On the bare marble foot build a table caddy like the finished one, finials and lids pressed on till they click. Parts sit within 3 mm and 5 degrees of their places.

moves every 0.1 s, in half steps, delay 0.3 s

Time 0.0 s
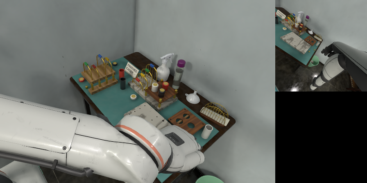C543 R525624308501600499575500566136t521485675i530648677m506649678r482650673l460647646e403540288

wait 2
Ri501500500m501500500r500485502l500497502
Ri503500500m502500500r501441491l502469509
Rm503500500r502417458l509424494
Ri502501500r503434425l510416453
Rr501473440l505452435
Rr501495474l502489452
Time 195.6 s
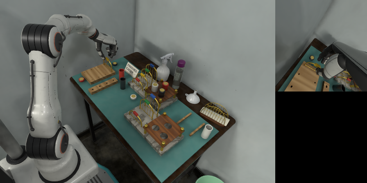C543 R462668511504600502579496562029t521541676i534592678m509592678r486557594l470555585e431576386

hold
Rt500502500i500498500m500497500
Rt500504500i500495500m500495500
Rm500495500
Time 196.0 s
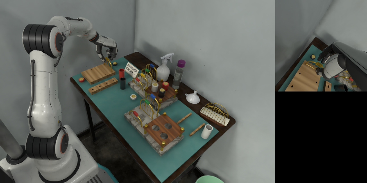C543 R462671510504600502578496562029t521541676i534592678m509592678r486557594l470555585e431577386

Rt500503501i500495500m500495500
Rt500503501i500495500m500495500
Rt500504500i500495500m500495500
Rt500506500i500495500m500495500
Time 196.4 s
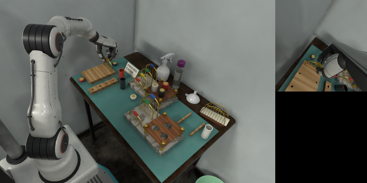C543 R462671510504600502578496562019t521545676i534586678m509586678r486557594l470555585e431577386

Rt500506500i500495500m500495500
Rt500501500i500495500m500499500
Rt500504498i499498499m499498498
Rt501512496i499496498m499495497r499500497l500501498
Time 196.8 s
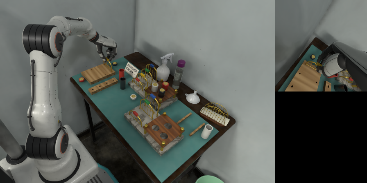C543 R462671510504600502578496562009t521550677i534580678m509580679r486557594l470555585e431577386

Rt502519494i498494497m499492496r500500496l501500496
Rt502519494i498492497m500491496r500500496l501501496
Rr500500496l501501496
Rr500500496l501501496
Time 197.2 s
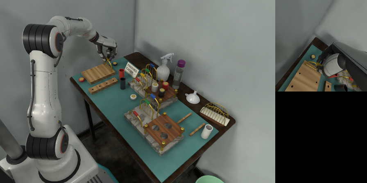C543 R462671510504600502578496562007t521551676i534579678m509580678r486557591l470556582e431577386

Rr500501496l500501497
Rr500501496l500501497
Rr499501496l500501497
hold
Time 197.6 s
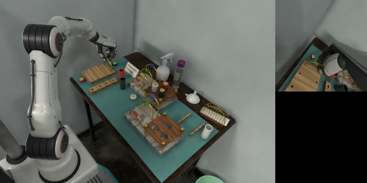C543 R462671510504600502578496562007t521551676i533579678m510579678r486557586l470557577e431577386

Rr499501497l500501497
hold
Rr500502498l500501498
hold
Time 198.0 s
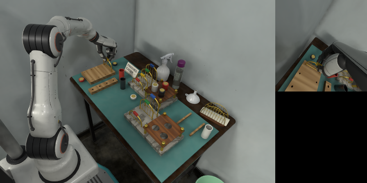C543 R462671510504600502578496562007t521551676i533579678m510579678r486558582l469559574e431577386

hold
R500484497r499502499
R500470497
R500458497
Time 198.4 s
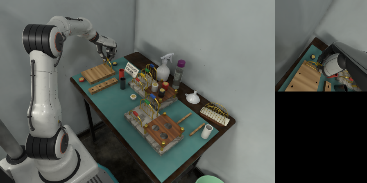C543 R462671510504600502578496562007t521551676i533579678m510579678r486560580l469560572e431577386

R502452491500504500500
R508434471500518500500
R516422444500536500500
R523428416498554499500
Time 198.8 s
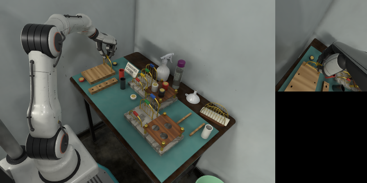C543 R462664510504600502579496561007t521551676i533579678m510579678r485561579l469560572e431575384

R528442400497566500500
R531454392497574500500
R534462392497576500500
R533472396496574499500
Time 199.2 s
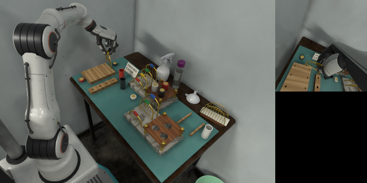C543 R467649494504600502596496528007t521551676i533579678m510579678r485561579l469560572e430572376

R536476396496576499500
R539484401494574501500
R542486404494574501500
R544490405494576501500
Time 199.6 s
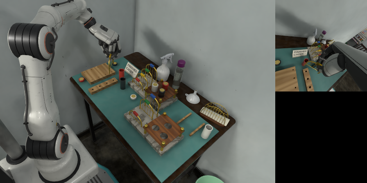C543 R474642471504600501596497473007t521551676i533579678m510579678r485561579l469560572e431570372

R544492405494576501500
R543496412494574501500
R546500412496576499500
R549502414496576499500
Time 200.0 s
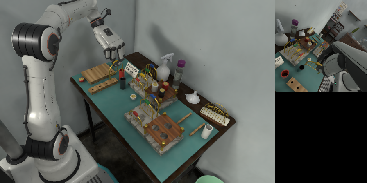C543 R483640451503600499568498427007t521551676i533579678m510579678r485561579l469560572e435570372

R551504415496576502500
R553510419496576502500
R553514422497574500500
R552516424497574500500
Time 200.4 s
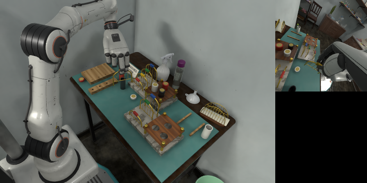C543 R493640434501600498518498402007t521551676i533579678m510579678r485561579l469560572e441571372

R555522424497576500500
R557530428499574502500
R553538435500570500500
R548552441500562500500
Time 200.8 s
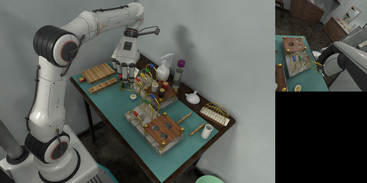C543 R504643418499600497463497407007t521551676i533579678m510579678r485561579l469560572e451572370

R539562454500550500500
R524564473500530500500
R509558489501512498500
R500544497
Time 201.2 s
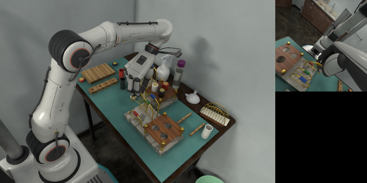C543 R514655406497600498425497434007t521551676i533579678m510579678r485561579l469560572e460574368

R497528498
R498512499
R498502499
hold
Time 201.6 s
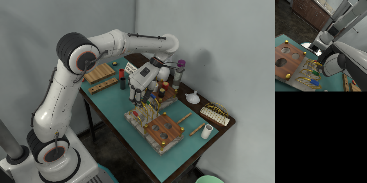C543 R516665405498600498421497438007t521551676i533579678m510579678r485561579l469560572e463576368

hold
hold
hold
hold
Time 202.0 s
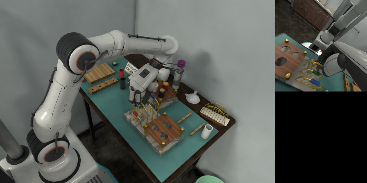C543 R516666405498600499422498438007t521551676i533579678m510579678r485561579l469560572e462576368

hold
hold
R500500497
R500504497
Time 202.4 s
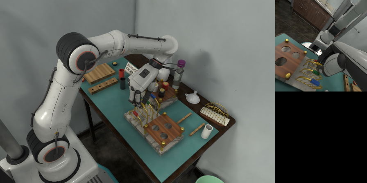C543 R516665405498600499422498438007t521551676i533579678m510579678r485561579l469560572e462576368

R498504499
R498502499t501517495i499492497m499492497
R498502499
R500504497
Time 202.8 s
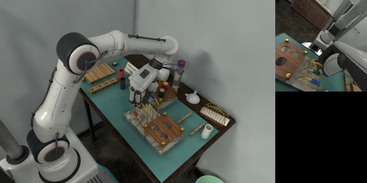C543 R516666405498600499422498438007t521551676i533579678m510579678r485561579l469560572e463576368

R500506497
R498506499
R498504499
hold
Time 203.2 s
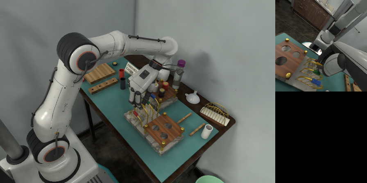C543 R516668405498600499422498438007t521551677i534579678m509579678r485561579l469560572e463576369

hold
hold
R497506495502498497500t501514496i499494498m499494498
R495514493504498495500t500511497i499495498m499495498
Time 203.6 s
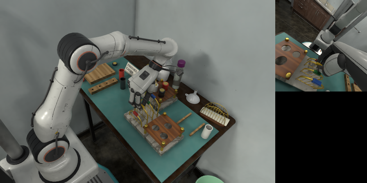C543 R516668405498600499422498438007t521551677i534579678m509580678r485561579l469560572e463576369

R494514495504500495500t500509497i499496498m499496498
R495512496504500495500t500508498i499496499
Rt500507498m500497499
Rt500506498i499496499
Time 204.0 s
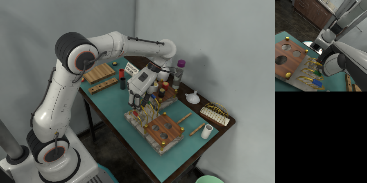C543 R515671404500600501422501437007t521551677i534580678m509580678r485561579l469560572e461575367

R498500499i499497499r500500501l501499501
hold
Rt500505499i500498499m500498499
Rt500502500i500499500m500499500r500500499l500501500
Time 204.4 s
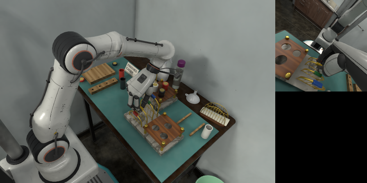C543 R515672404502600502422502437008t521550677i534580678m509580678r485561579l469559572e461574367

R498498496t500499500i500501500m500501500l500501499
R497498495t500499500i500501500m500502500
R495498496t500498500i500502500m500502500
R497498498t500498500i500503500m500503500
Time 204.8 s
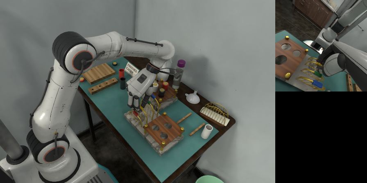C543 R515672404502600502422502437010t521549677i534580678m509580679r486561580l468560572e460574367

Rt500498499i500503500m500503500
Rt500498499
hold
Rt500498500
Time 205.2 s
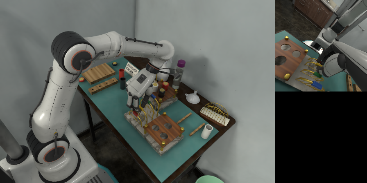C543 R514672404502600502422502437015t521547677i534583678m509584678r486561579l468560572e460574366

hold
R498492499
R498480499t500498501
R490472503499490502500
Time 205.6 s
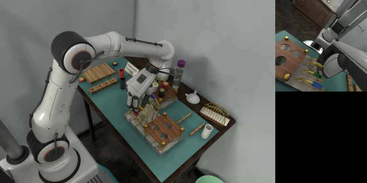C543 R514672404502600502422502437016t521546676i534584678m509585678r486561579l468560572e460574366

R477472510499476502500t500501500i500501500m500501500r500499502l500499502
R464478523498462499500t500496500i500507500m500507500r501496504l501497504
R460488532498450499500t501490500i500513500m500512500r501498508l501497508
R461500543497442500500t501486500i500516500m500515500r500499506l501499504
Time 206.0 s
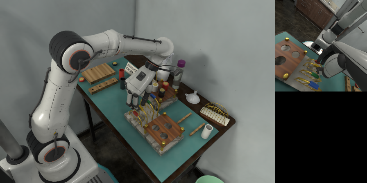C543 R512667405501600502428502431019t521545677i534584678m509585678r486560580l468559572e457573366

R470508555497440500500r499499504l501500502
R477516568499436502500i500505500r499500503l501500502
R487524579499436502500t500499500r500500503
R496530586500438500500r500500503l500500502
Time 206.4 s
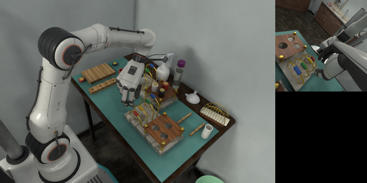C543 R504666414501600500462501408048t521532677i534601678m509601678r486557588l469557579e451572369

R505538591498440499500r500500503l500500502
R511540583501448498500r500500503l500500502
R514544570503460500500l501500502
R513544551503472500500
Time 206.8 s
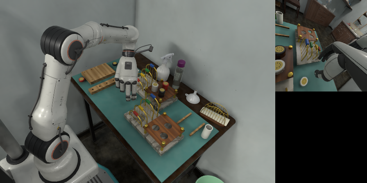C543 R503673433500600498508498400050t521531677i534602678m509602678r486557592l469556582e449576380

R509544527503484500500l501499501
R507538511504492498500l500499501
R503528500
R501514498
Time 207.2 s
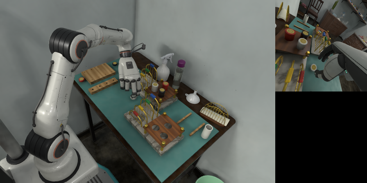C543 R506683445500600498531498405050t521531677i534602678m509602678r486557594l470556584e450582389

R500504497
hold
hold
hold
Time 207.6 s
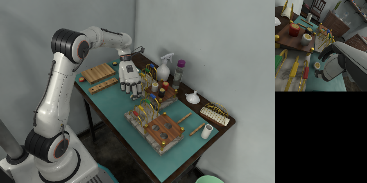C543 R506687445501600499532499405050t521531677i534602678m509602678r486557594l469555584e451582390

hold
hold
hold
R501506496t500503500i500498500m500498500
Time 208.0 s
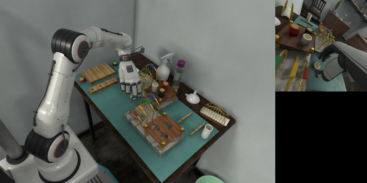C543 R506687445501600499532499405050t521531677i534602678m509602678r486557594l469555584e451582390

R501514496499500502500t500508498i499496499m500495498r500500498l501500498
R501524496t500503499i500498499m500498499r499500500l501500500
R500526497t500499500i500500501m500501500r500500501
R500516497i500501501
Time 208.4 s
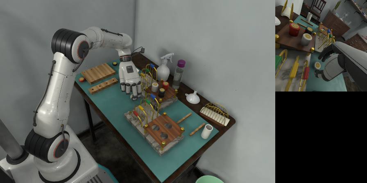C543 R506689445501600499532498405044t522534676i534600678m509599678r486557593l470555584e451583390

Rt500498501l500500501
hold
R500498497t500502500i500496499m500498500
Rt500505500i500494500m500495500
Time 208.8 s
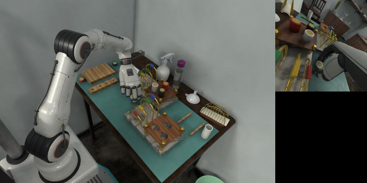C543 R506692445500600498532498405045t521533676i533600678m509600678r486557594l470555584e452584392

Rt500505500
Rt500504500i500496500m500495500
Rt500504500i500494500m500495500
Rt500504500m500495500
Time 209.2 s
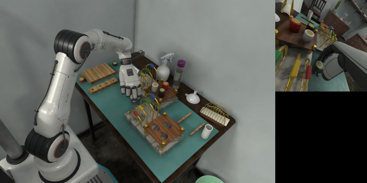C543 R506693445500600498532498405037t521537677i533595678m509596678r486557594l470555585e452584392

Rt500499500i500500499m500495500
Ri500501499m500495500
Rt500502500i500498500m500501500
Rt501510498i500494499m500499499r500500498l500500499
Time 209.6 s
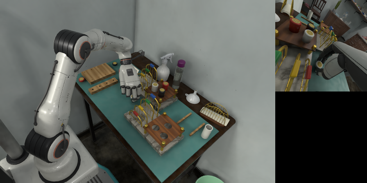C543 R506692445500600498532498405031t521538677i534592678m509590678r486557594l470555585e452584392

Rt501516497i499492499m500496498r500500496l501500496
Rr500500496l501501496
Ri499492498m500495498r500500496l501501496
Rr500500496l501501496
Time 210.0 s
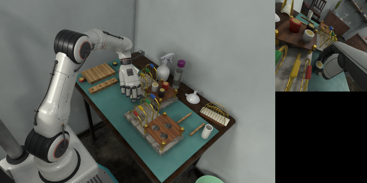C543 R506692445500600498532498405029t521540677i534591678m509590678r486557592l470555583e452584392

R500500497t501513497m499494498r500500496
Ri498492498r500501496l500501497
Rr500501496l500501497
Rt502514496i498491497r499501496l500501497
